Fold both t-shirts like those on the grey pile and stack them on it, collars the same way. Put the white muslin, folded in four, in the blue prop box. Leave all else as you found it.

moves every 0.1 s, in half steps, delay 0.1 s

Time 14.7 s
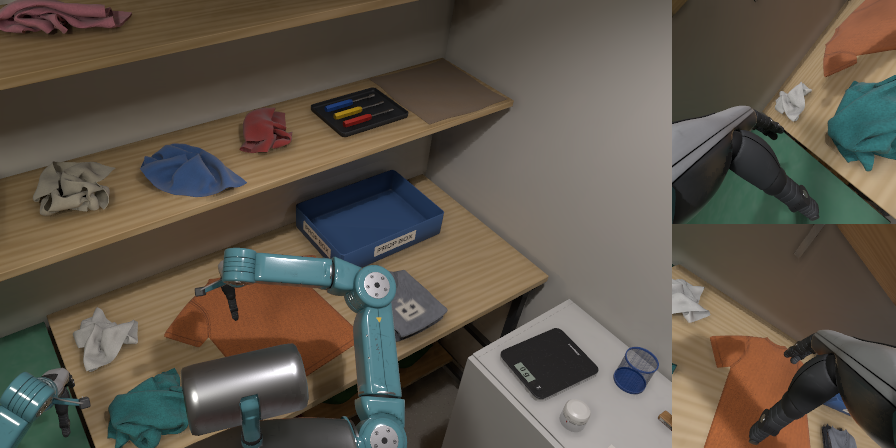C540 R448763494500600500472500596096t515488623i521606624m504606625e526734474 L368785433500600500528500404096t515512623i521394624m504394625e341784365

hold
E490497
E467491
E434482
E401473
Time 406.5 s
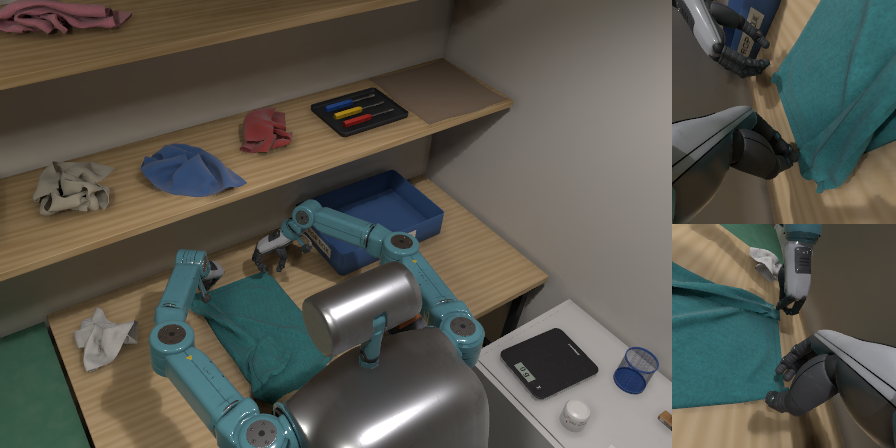C540 R464810565501600499400501501027t515526624i521567625m504568625e550762532 L418814547456589513441483421000t511454622i522455624m503448627e423759452

L517516511489496517500t501501500m500501499
L514516511490498515500
L514516509493498512500
L510516506495498511500
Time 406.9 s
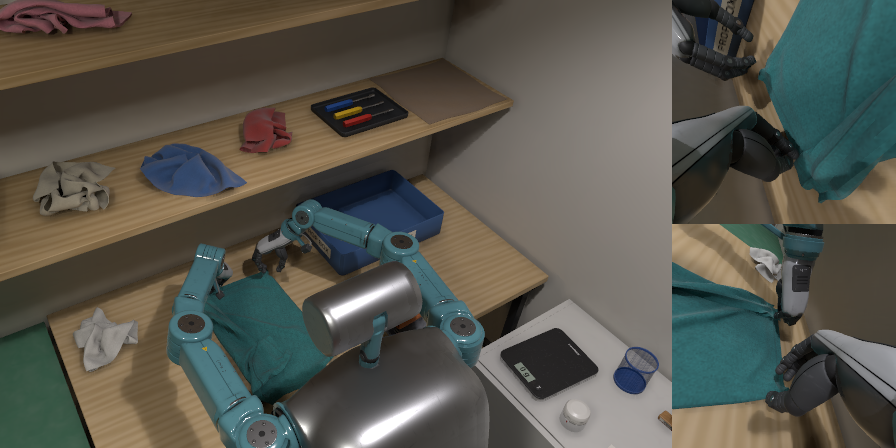C540 R464810565501600499400501501027t515526624i521567625m504568625e550762532 L421817549446584505445470422000t512455622i524450626m502448626e431758458

L505510503497498508500
Lt499500500
Li500501500m501501499
Lt499499500
L500498500
L499490497503496495500t499504501i500497501m500498500
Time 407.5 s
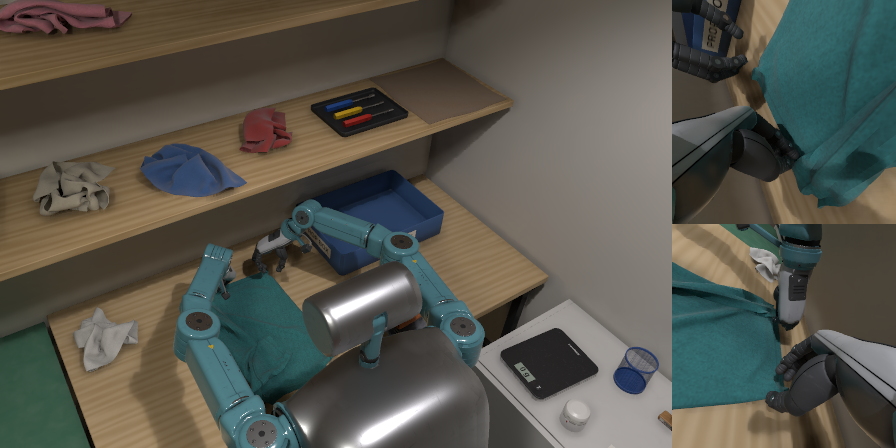C540 R464810565501600499400501501027t515526624i521567625m504568625e550762532 L422818550442582503448466422000t512455622i524450626m503448626e434759461

L499482494506492490500t499512502i500489502m500491501
R500500500 L497476493510490488500t499518501i500484501m500488500
L498476492510488488500t500514501i499486501m500489500
L496478491511486486500t501508500i499492498
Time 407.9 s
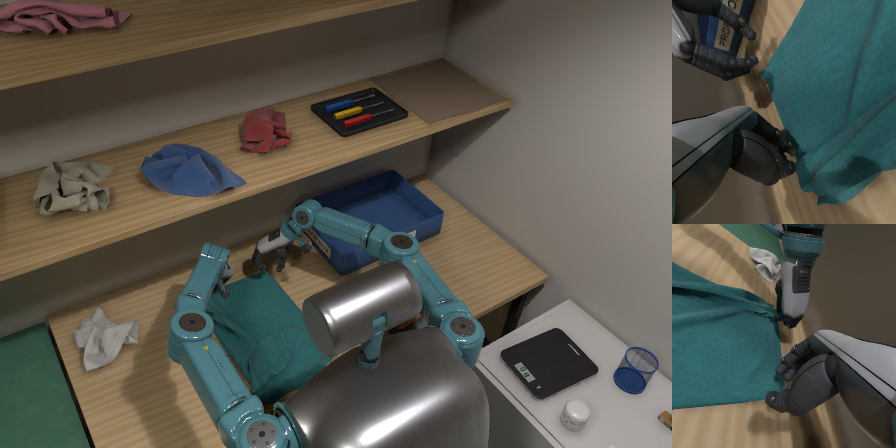C540 R464810565500600499400501501027t515526624i521567625m504568625e550762532 L422815549447585504450473418010t511465623i524442628m503440626e430757458

L496480491510486485500t502502501i498497499m501497500
L495486490510484485500i499500499
L494492491510480485500m501500499
L492496490509478486500t501500500
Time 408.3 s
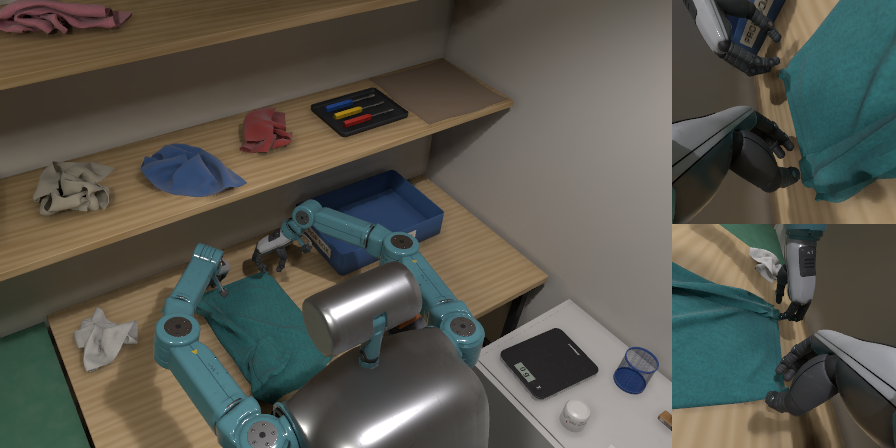C540 R464810565500600499400500501027t515526624i521567625m504568625e550762532 L422811547456589506457484411024t513473624i522434626m504434626e425755453

L490496489506478487500t501500500i499500500e486486484
L489496488506476487500t501500500e486486481
L487496487507474485500
L485500486507474485500t502499500i500500499
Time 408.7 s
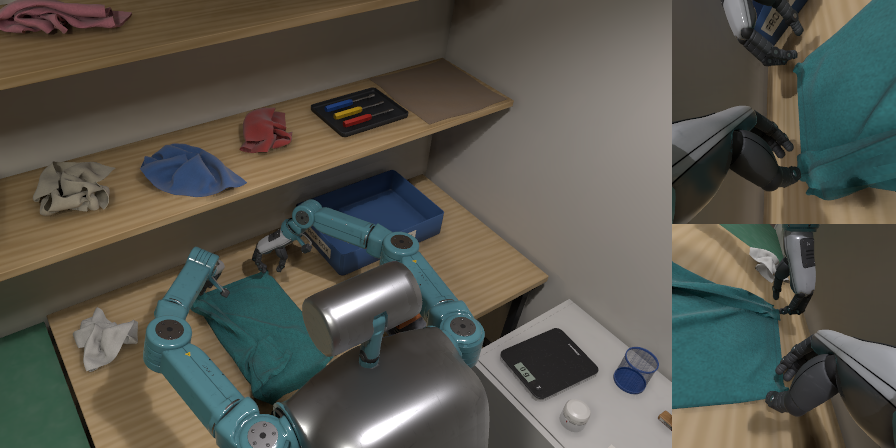C540 R464810565500600499400500501027t515526624i521567625m504568625e550762532 L420810545464593504472493404023t514473624i521434626m504434625e421753450

L485498486507474485500
L487498487507474485500
L486498489507474485500
L486498489507474485500
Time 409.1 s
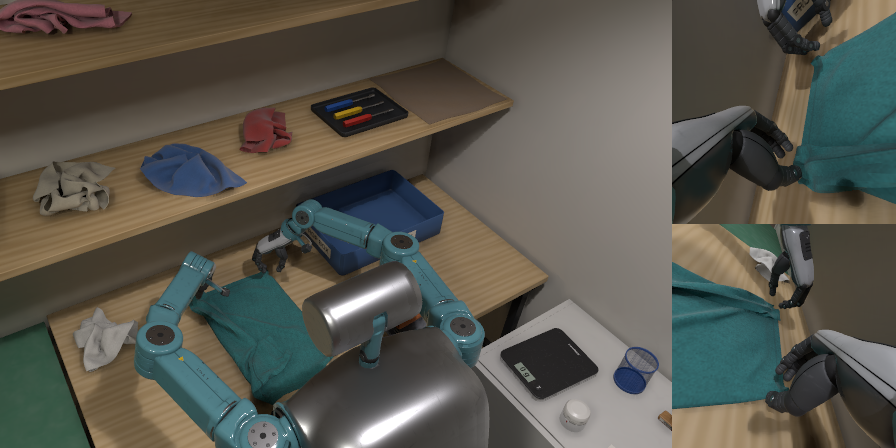C540 R464810565500600499400501501027t515526624i521567625m504568625e550762532 L417810542474596503490500400023t515472624i521435625m504434625e418753446

L489500488507474485500
L488500490507474488500
L491500492506474487500
L493500493502472489500
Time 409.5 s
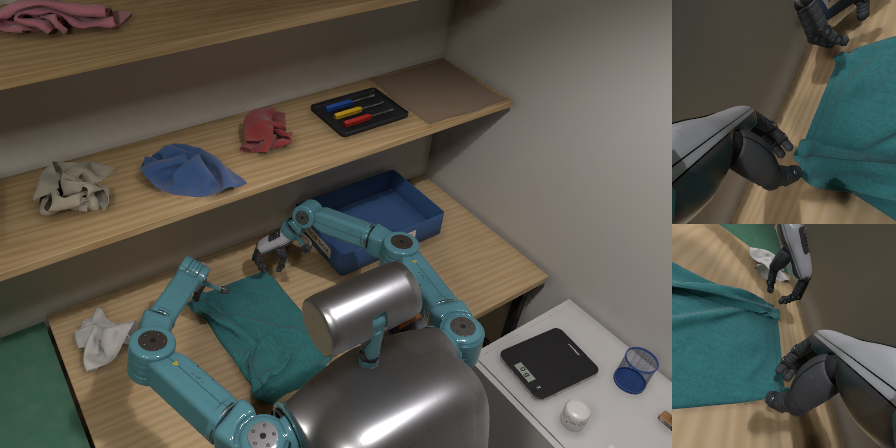C540 R464810565500600499400501501027t515526624i521567625m504568625e550762532 L415810539483598504510506401023t515472624i521434625m504434625e415753442

L494502494501472491500e502494501
L493504496500472493500e506490506
L493506496500472493500
L494508494500474493500
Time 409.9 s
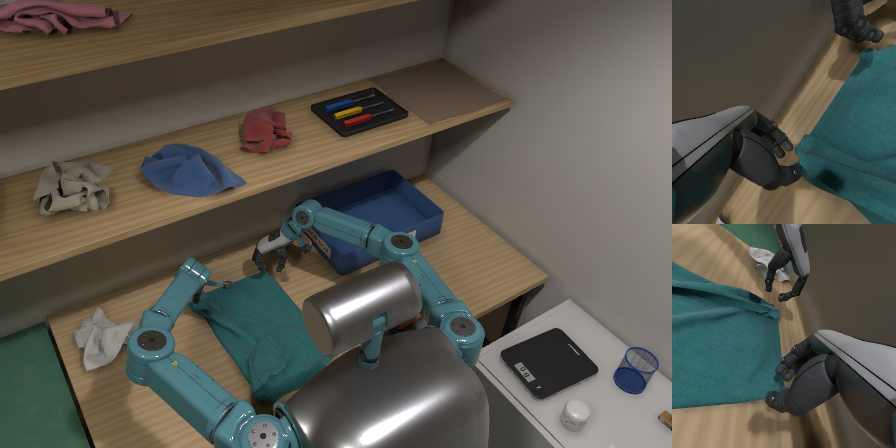C540 R464810565501600499400501501027t515526624i521567625m504568625e550762532 L414810538490599503531506405023t515472624i521434625m504434625e415752442

L496510495500476493500
L497510498499476494500
L497510498499476494500
L497510498499478494500
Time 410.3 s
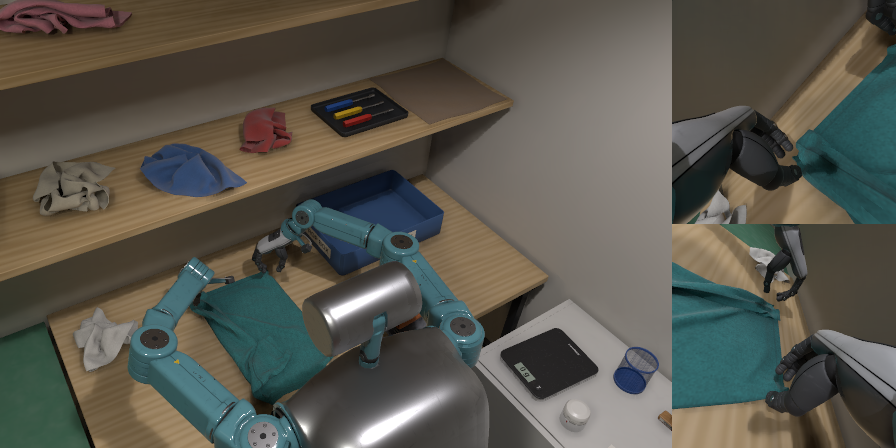C540 R464810565501600499400501501027t515526624i521567625m504568625e550762532 L413812537495600501549503413023t515472624i521434625m504434625e416752443

L497510498500480496500
L498508499500482496500
L498508499500484496500
L498504499499490497500
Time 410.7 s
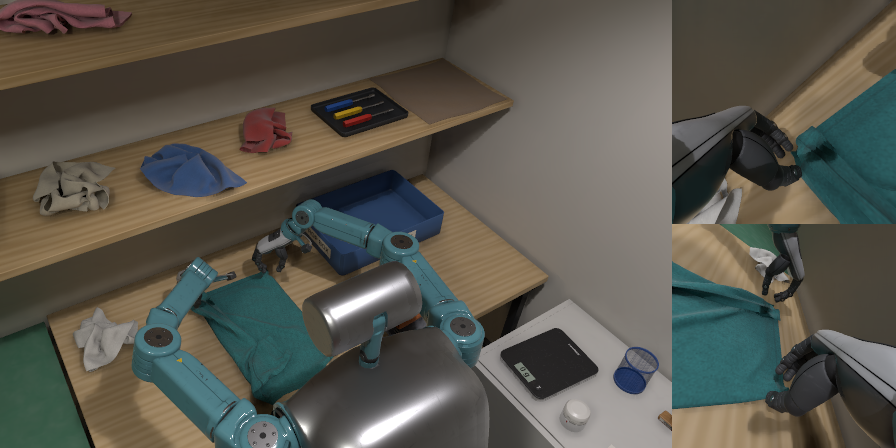C540 R464810565501600499400501501027t515526624i521567625m504568625e550762532 L412814536498600500562501421023t515472624i521434625m504434625e417754445

hold
hold
L500504500
L501512498
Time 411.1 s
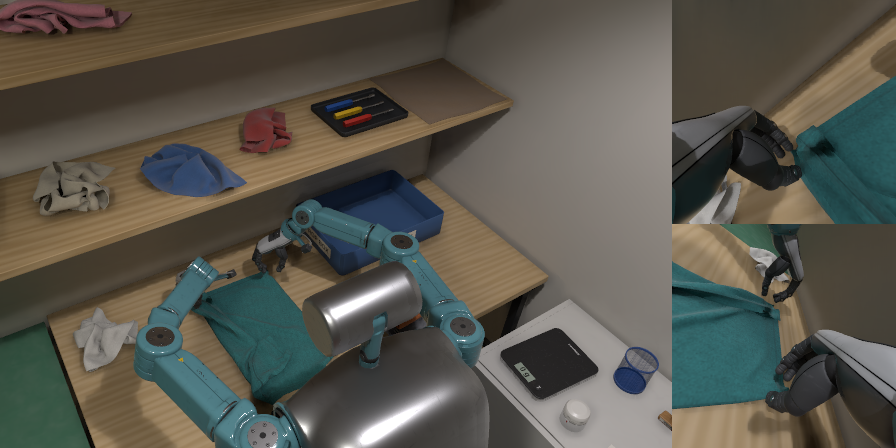C540 R464810565501600499400501501027t515526624i521567625m504568625e550762532 L412815536500600500565500424023t515472624i521434625m504434625e418754446

L503516499
L503514499
L502512501
L500516500
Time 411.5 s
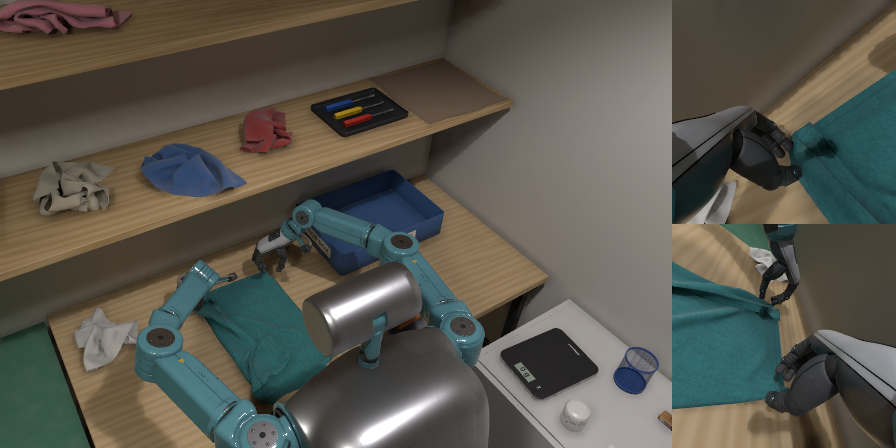C540 R464810565501600499400501501027t515526624i521567625m504568625e550762532 L413818536500600500565500424023t515472624i521434625m504434625e418755446

L501518498
L501520498
L501516498
L502508501
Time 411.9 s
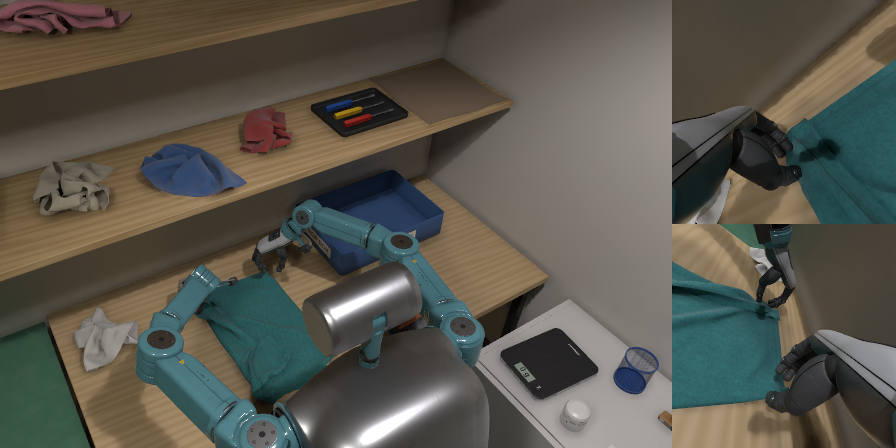C540 R464810565501600499400501501027t515526624i521567625m504568625e550762532 L413821536500600500565500424023t515472624i521434625m504434625e418757446

hold
Lm500501500
L500506500
Li500500501
hold
Lt500500501
Li499499500
hold
L501506498m500500501
hold
Lt500501499
Lt500493499i501505500m500506499
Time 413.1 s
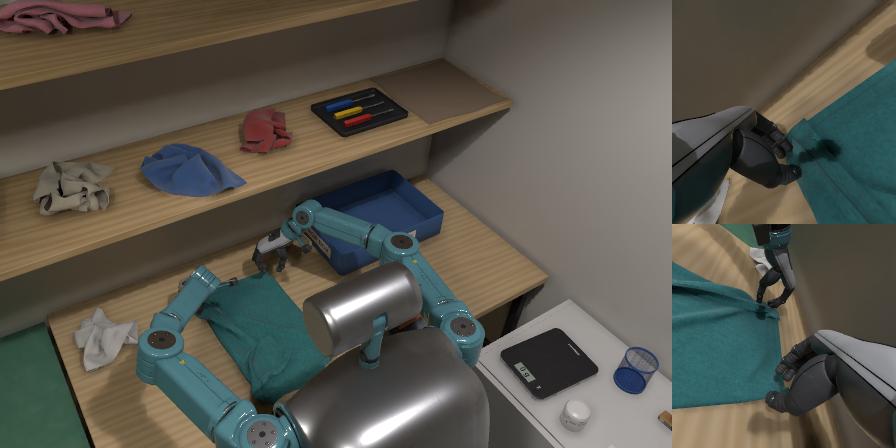C540 R464810565501600499400501501027t515526624i521567625m504568625e550762532 L413821536500600500565501424022t515471625i520435625m504434626e418758446

Lt500494499
Lt500495500i500505500m500506500
Lt500497500i500505500m500505500
Lt500497500i500505500m500505500
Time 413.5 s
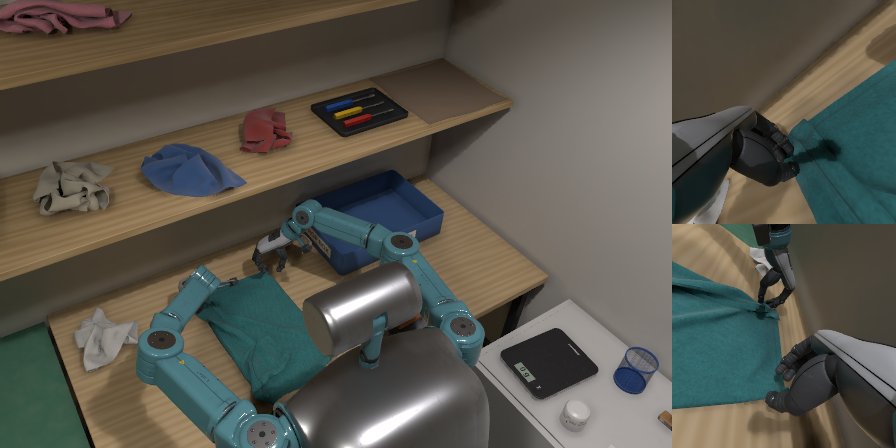C540 R464810565501600499400501501027t515526624i521567625m504568625e550762532 L413821536500600501565501424011t515466624i521439626m504441626e418758446

Lt500496500i500506500m500506500
Lt500496500i500506500m500505500
Lt500495500i500506500m500505500
Lt500494500i500507499m500506500
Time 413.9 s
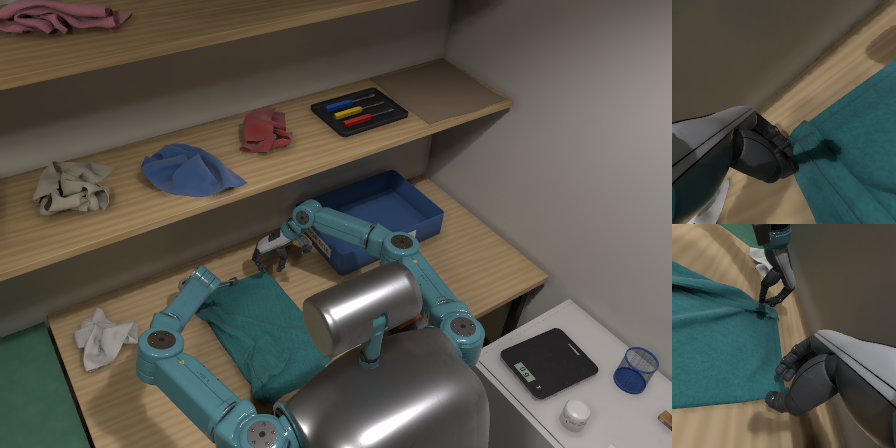C540 R464810565500600499400500501027t515526624i521567625m504568625e550762532 L413821536499600501565501424003t515464625i521445626m504447626e418758446

Lt500493500i500503499m500506500
Lt501490497i499509497m500503498
L500506500t502476490i498518493m501508495
Lt504465483i497526488m501512493
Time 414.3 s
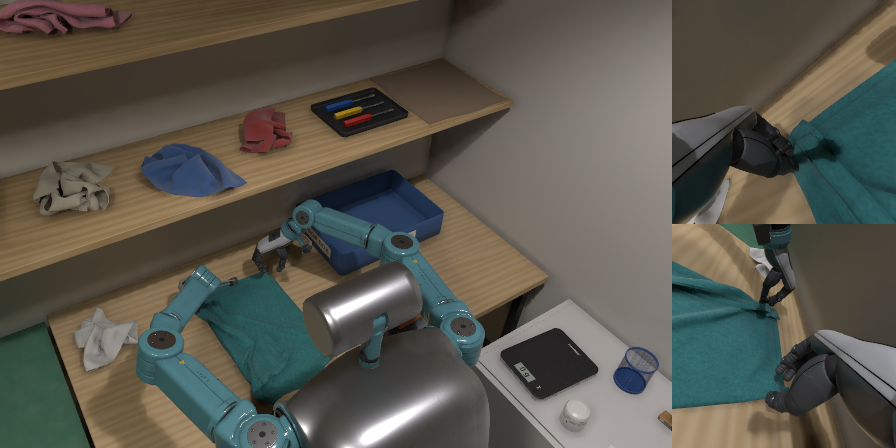C540 R464810565500600499400500501027t515526624i521567625m504568625e550762532 L413821536500600501565501424000t515462626i522448626m504450626e418758446

Lt505462481i496526487m501513493
Lt505462480
hold
hold
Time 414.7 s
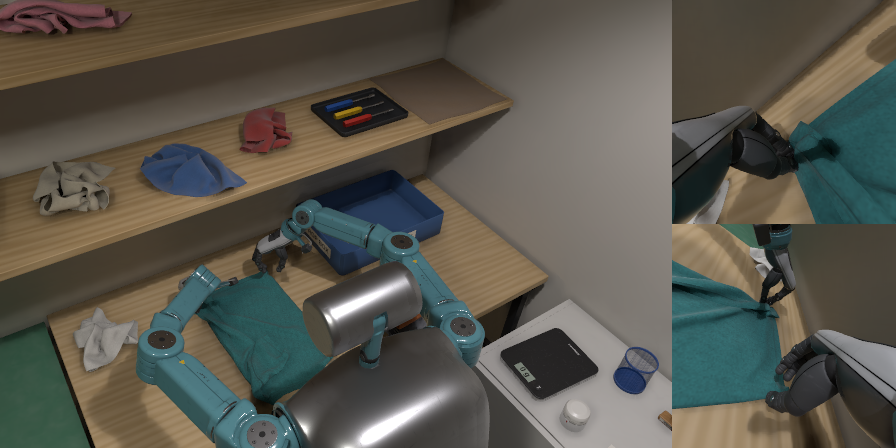C540 R464810565500600499400500501027t515526624i521567625m504568625e550762532 L413821536500600500565500424000t515462625i522450625m504452625e418758446

Lt505462480m501512493
hold
L499506497
Lt505461480
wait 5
L498506499
hold
hold
hold
L497500498499500502500
L494492498497500505500
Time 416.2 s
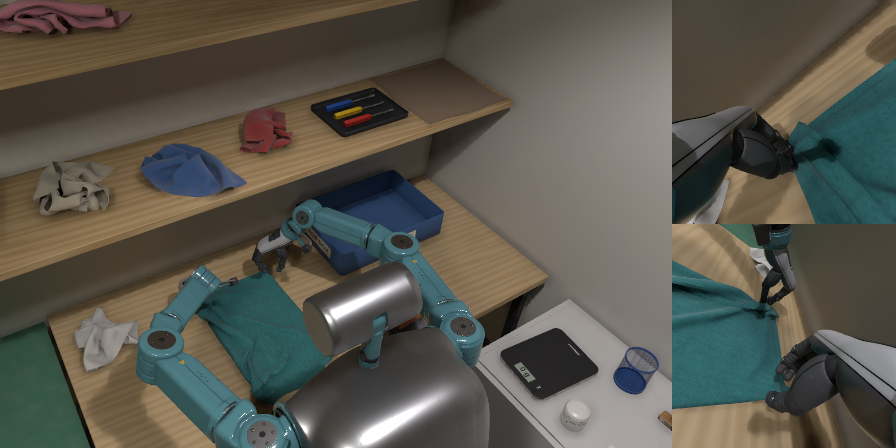C540 R464810565500600499400500501027t515526624i521567625m504568625e550762532 L413821536500600500565500424000t514462625i522451625m504452625e418758446

L493486500497500508500i496524487
L494480501497500508500
L499478502496500510500
L501478506495500511500
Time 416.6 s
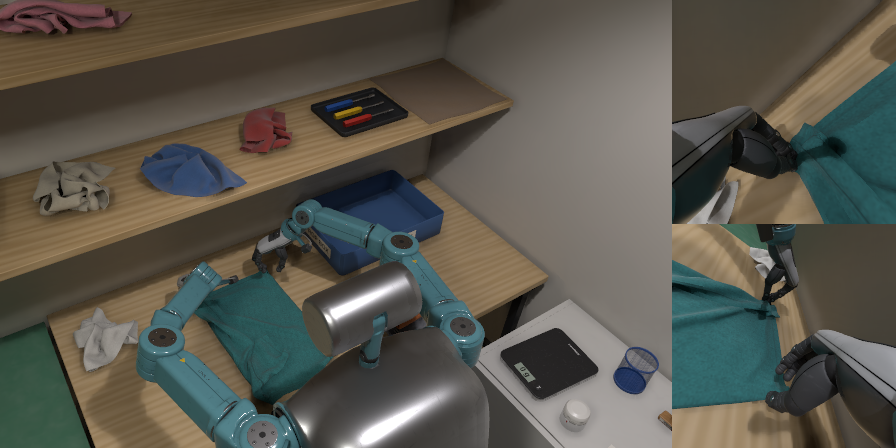C540 R464810565501600499400501501027t515526624i521567625m504568625e550762532 L411818536495600498565502424000t514461625i522452625m504452625e418756447

L505480508496502514500
L507480507496504514500
L512482510496504514500
L514484511494504513500
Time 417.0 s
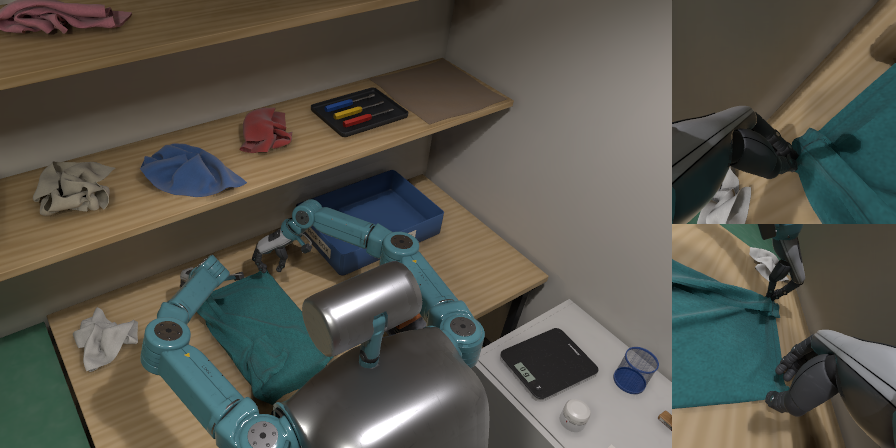C540 R464810565501600499400501501027t515526624i521567625m504568625e550762532 L412814537485599495563506423000t514461625i522452625m504452625e421753449

L516488512494504513500
L514490511496502510500
L509494508498502506500
hold
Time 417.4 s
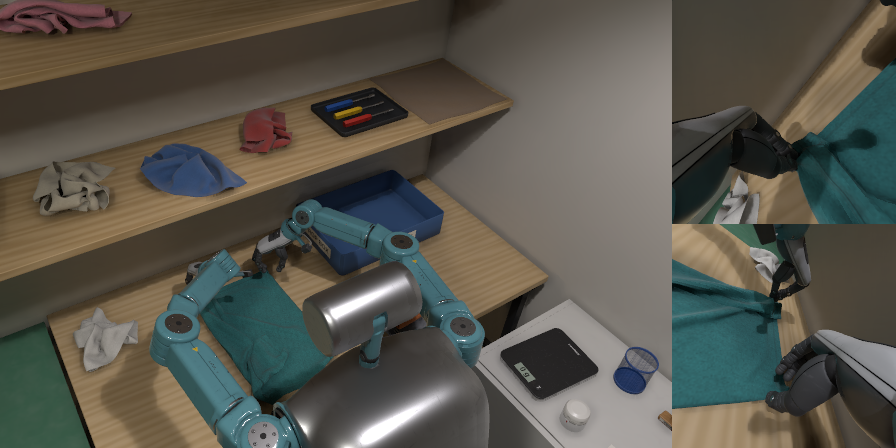C540 R464810565501600499400501501027t515526624i521567625m504568625e550762532 L415811540477597493561508421000t514461625i522452625m504452625e425752453

hold
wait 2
L503492502500500504500
L507484507496502510500
L512480510494502513500
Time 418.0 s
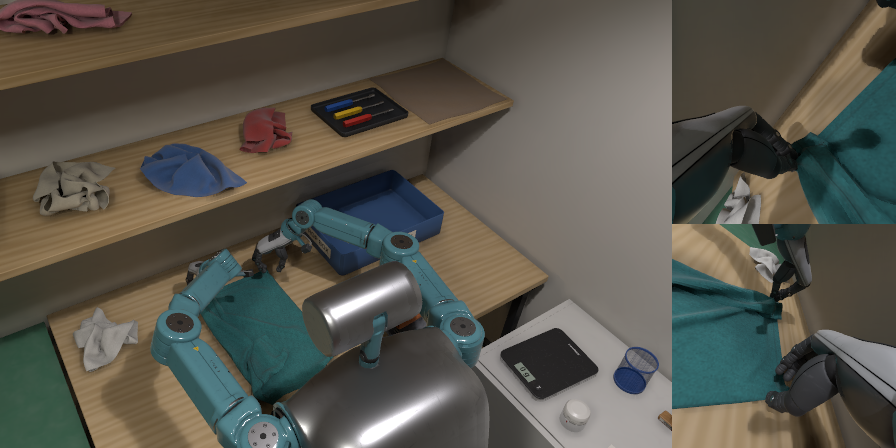C540 R464810565501600499400501501027t515526624i521567625m504568625e550762532 L415810540475597492560509421000t514461625i522452625m504452625e426751454

L512484510496502514500
L513492513496502514500
L516500515495502516500
L521508516495504516500
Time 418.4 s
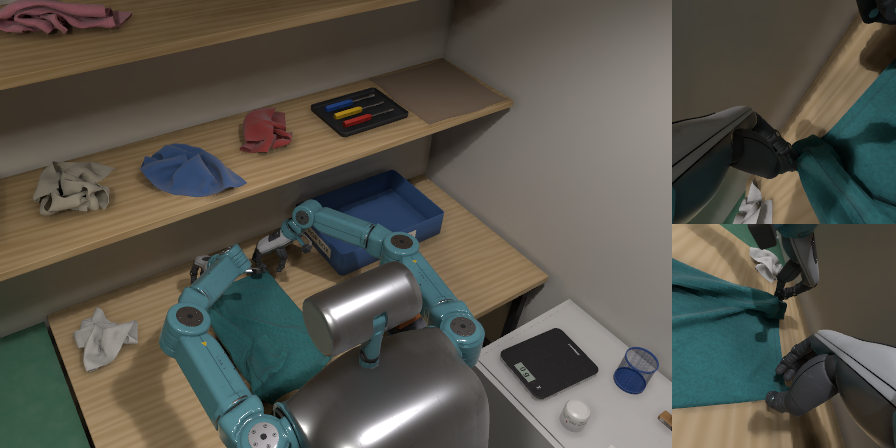C540 R464810565501600499400501501027t515526624i521567625m504568625e550762532 L418807542466593490558512419000t514461625i522452625m504452625e430750457

L523514517494504513500e536508525
L521518516494502513500e539510525
L521520516496502514500
L519522515497502512500
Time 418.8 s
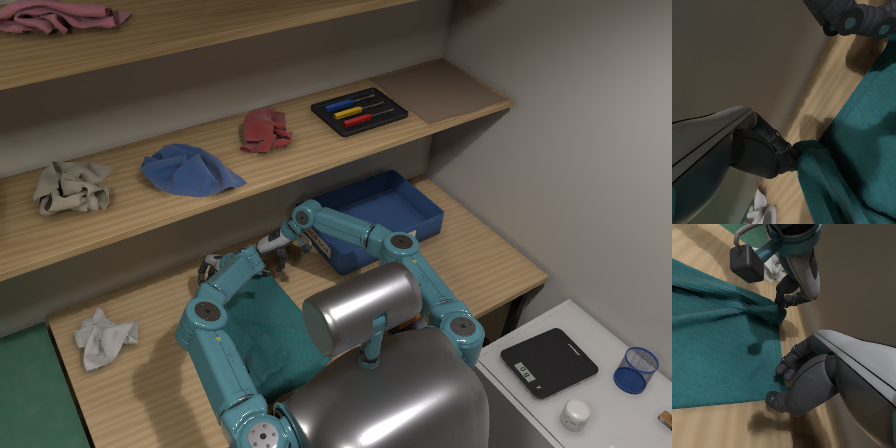C540 R464810565501600499400501501027t515526624i521567625m504568625e550762532 L422809546456589486555515418000t514460625i522452625m504452625e438752463

L516522512497502512500
L514520511496500510500e528530513
L514520509497500508500e525532513
L512518507497500508500e523524508
